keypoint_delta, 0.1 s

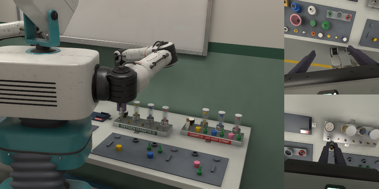R -83 574 1384, 0 100 -1, 92 0 -40, 17. L -405 428 1228, 0 100 0, 100 0 -9, 128. Base. Camera 1435, 1 34 94, 100 -3 0

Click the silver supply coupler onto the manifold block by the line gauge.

R489512513516500496486500509 L500500500500500500500500500 B500500500
